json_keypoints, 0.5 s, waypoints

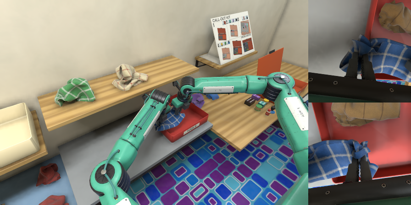R 703 -251 967, 23 0 -97, 1 -100 0, 5. L 704 -118 967, 24 -17 -96, 1 -98 17, 8. Base. Camera 183 281 1605, 64 -46 -61, -58 -81 -1
{"right": {"points": [674.8, -251.5, 1083.4, 702.6, -238.9, 966.7, 702.8, -263.6, 966.7]}, "left": {"points": [675.0, -97.6, 1081.5, 704.6, -131.5, 969.3, 704.2, -103.5, 964.3]}, "base": [0.0, 0.0, 0.000]}

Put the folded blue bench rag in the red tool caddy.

{"right": {"points": [677.2, -344.4, 1065.6, 704.9, -334.6, 948.9, 705.1, -354.6, 948.9]}, "left": {"points": [677.6, -183.4, 1062.2, 707.6, -215.4, 949.9, 707.3, -191.5, 945.6]}}
